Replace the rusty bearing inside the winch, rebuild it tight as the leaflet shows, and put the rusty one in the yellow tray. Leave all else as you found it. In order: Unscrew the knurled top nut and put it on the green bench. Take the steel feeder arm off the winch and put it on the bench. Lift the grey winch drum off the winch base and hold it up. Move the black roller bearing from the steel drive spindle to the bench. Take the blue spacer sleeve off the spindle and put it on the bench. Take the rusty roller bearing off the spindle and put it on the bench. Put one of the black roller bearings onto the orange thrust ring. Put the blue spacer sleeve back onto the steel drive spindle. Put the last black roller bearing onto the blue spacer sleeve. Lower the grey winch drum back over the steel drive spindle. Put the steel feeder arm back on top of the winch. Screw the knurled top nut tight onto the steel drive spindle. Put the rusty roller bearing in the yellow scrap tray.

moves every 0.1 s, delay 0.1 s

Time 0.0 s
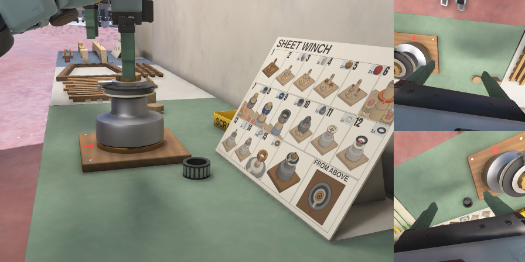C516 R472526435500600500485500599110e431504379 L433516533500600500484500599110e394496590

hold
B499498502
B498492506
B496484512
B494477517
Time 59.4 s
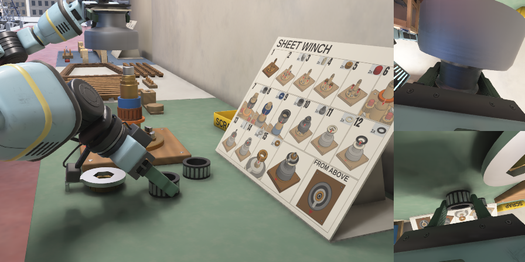C516 R490575423563571532454500589055e425522336 L443504555546521414588500547081e351530587

hold
R499500499500500500521
hold
hold
hold
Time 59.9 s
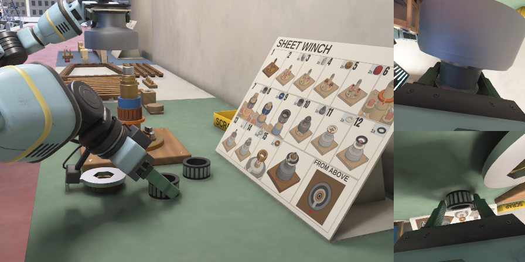C516 R490575423563571532454500589072e425522336 L443504555546521414588500547081e351530587

R500498499
R500492499
R500483500e500489498
R498470503
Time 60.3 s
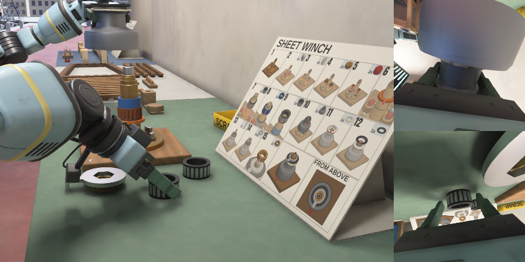C516 R490573423563571532454500589076e425520335 L443504555546521414588500547081e351530587

R495460506500499500500
R487461517500497500500
R480466528500496500500
R476474536500495500500
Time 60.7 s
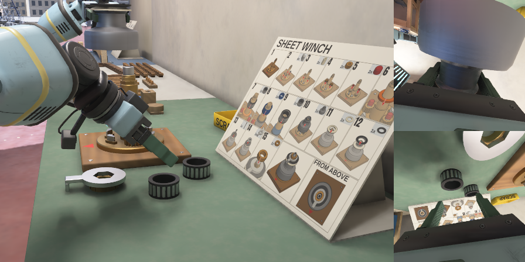C516 R486557428562571534451500587076e428514338 L442504555546521414588500547081e351530587

R474480539500494500500
R473482540500494500500e516488525
R472482540500494500500e516486529
R472481540500494500500
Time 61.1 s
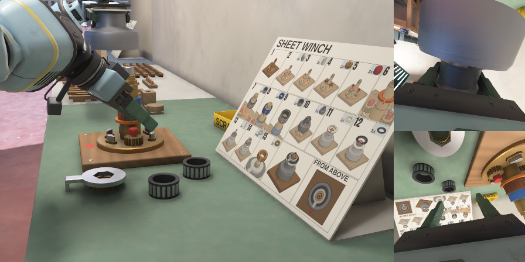C516 R477549443559571539445500584076e433511346 L443504555546521414588500547081e351530587

R472482540500494500500
R473481540500493500500
R475484540500493500500
R484494539501495500500
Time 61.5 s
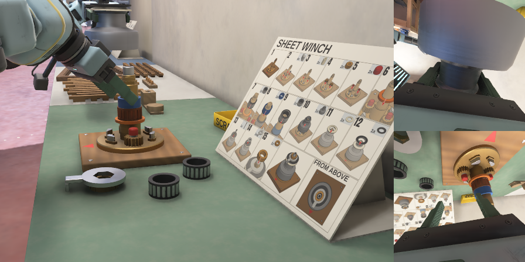C516 R463540464554571545436500577076e441504365 L443504555546521414588500547081e351530587

R496506536501497500500e508500533
R507516529500498500500
R514521519
R513518511
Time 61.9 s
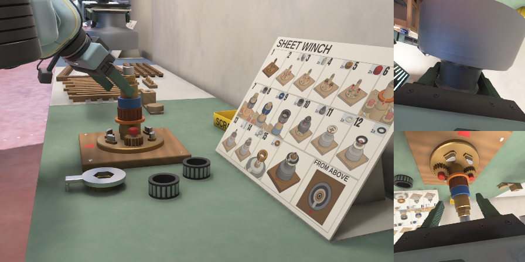C516 R462543477552571547433500574076e443505375 L443504555546521414588500547081e351530587

R508511507
R503504503
hold
R499500499
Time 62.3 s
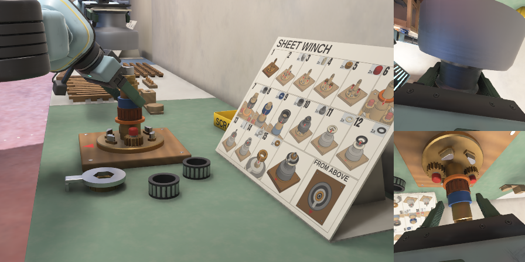C516 R467549481552571547433500574076e444509379 L443504555546521414588500547081e351530587

hold
R499499499500500500460
R500499499500500500460
R500499499501500500460
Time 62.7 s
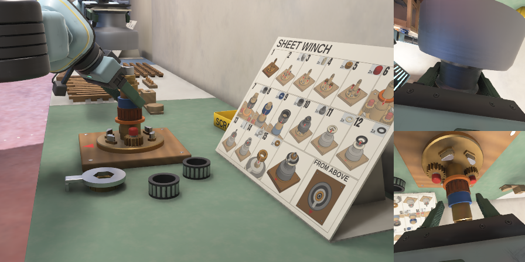C516 R466549481552571547433500574069e444509379 L443504555546521414588500547081e351530587

R499500500501500500460
R500500499500500500490
R500500499500500500490
R500499499500500500490
R500492499
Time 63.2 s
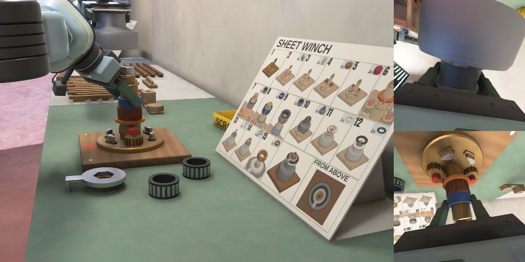C516 R466549481552571548433500574051e444509378 L442504555546521414588500547081e351530587

R500482499
R499467499
R500456499
R501449498
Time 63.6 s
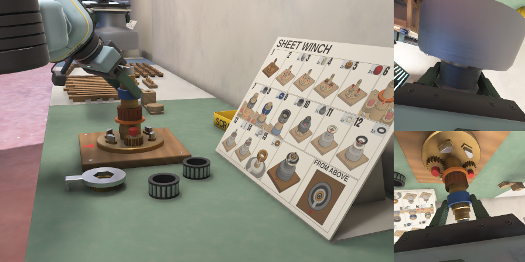C516 R466539481552571548433500574051e443502379 L443504555546521414588500547081e351530587

R504451494
R514466481500501500500
R526483468500503500500
R531498461500504500500e494503468
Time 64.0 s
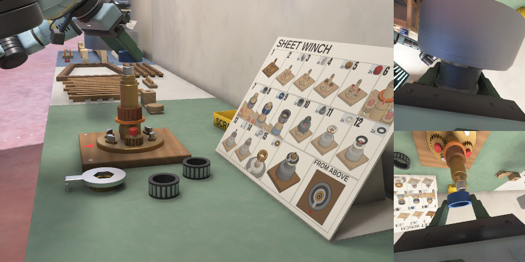C516 R471521476553571547434500575051e441496373 L442504555546521414588500547081e351530587

R532507460500504499500e493506467
R532512460500503499500
R532516460500504500500
R532516461500504500500
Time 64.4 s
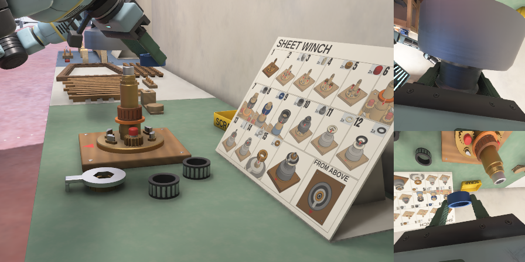C516 R485525458556571544438500578051e438501359 L442504555546521414588500547081e351530587

R532516461500504500500
R532516460500504500500
R531515461500503500500
R531516461500503500500
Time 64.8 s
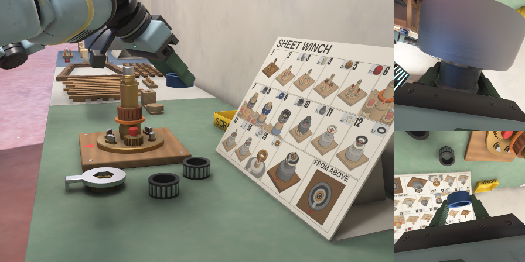C516 R500532441558571540443500582051e434507349 L443504555546521414588500547081e351530587

R531517462501504499500e493508486
R528524465500505499500
R524532470500504500500
R517542479500504500500
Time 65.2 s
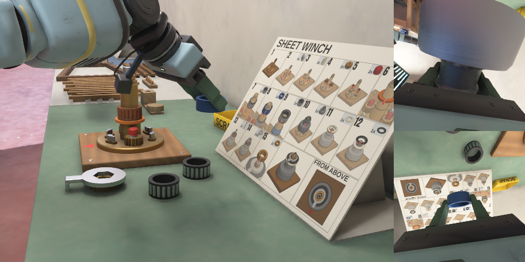C516 R512542425560571537447500585051e432511344 L442504555546521414588500547081e351530587

R510547487500504499500
R503550494500504499500
R500548498500504500500
R499539500
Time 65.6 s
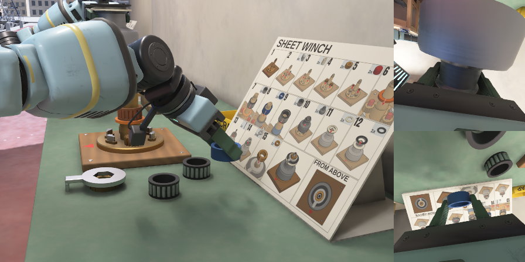C516 R517563420562571533453500588051e432520344 L443504555546521414588500547081e351530587

R499529501501501500500e501509503
R499519500
R499512499500501500500
R499506499
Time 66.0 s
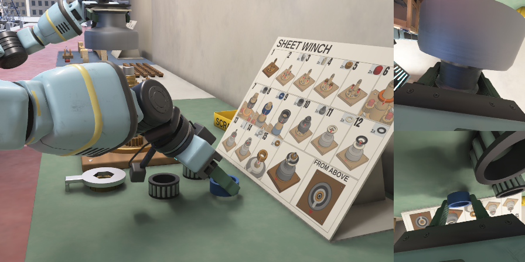C516 R517575420563570533454500589051e432523345 L443504555546521414588500547081e351530587

hold
hold
R499500499500499500525
hold
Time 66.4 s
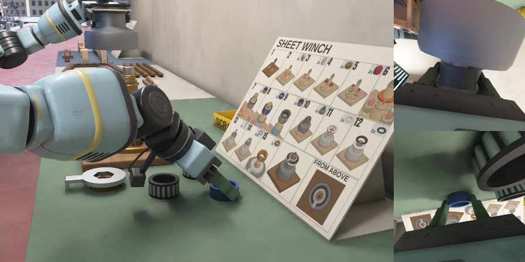C516 R516576420563571532454500589051e432524345 L443504555546521414588500547081e351530587

R499500499500500500500
hold
R500498500
R500491500
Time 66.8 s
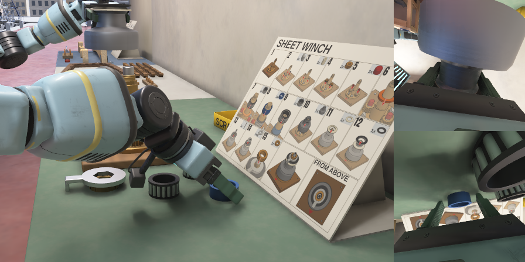C516 R516576420563571532454500589076e432524345 L443504555546521414588500547081e351530587

R499482500
R496468501
R492458506500499500500
R481462517500497500500
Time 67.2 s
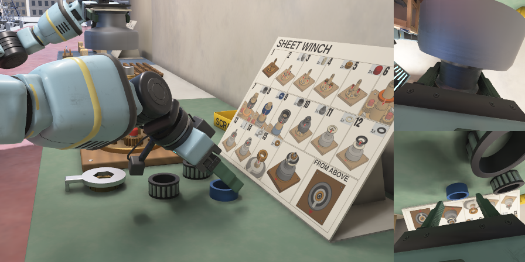C516 R516568421563571532454500589076e432521345 L443504555546521414588500547081e351530587

R469473526500496500500
R463482532500496500500
R461487534500495500500e505492508
R460489535500495500500
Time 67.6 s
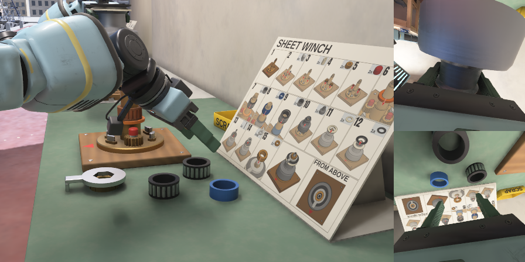C516 R502555433561571536449500586076e433515346 L443504555546521414588500547081e351530587

R460489534500495500500
R459489535500495500500
R459489535500494500500
R460490534500495500500
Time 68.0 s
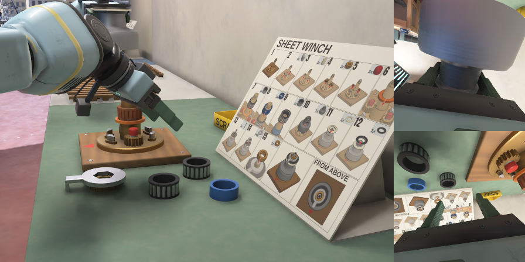C516 R485550449558570541442500582076e436513353 L443504555546521414588500547081e351530587

R460490534500495500500
R460489534500495500500e510489526
R461491535500495501500
R471498536500495501500
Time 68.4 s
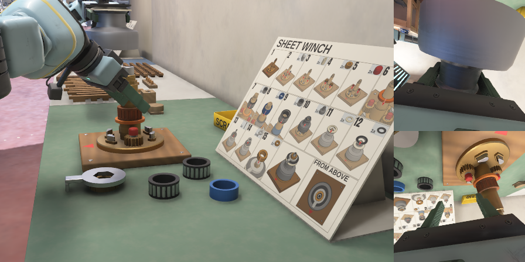C516 R467545464555570545436500577076e441510365 L443504555546521414588500547081e351530587

R483509535500496500500
R500518528
R512523520
R514519513
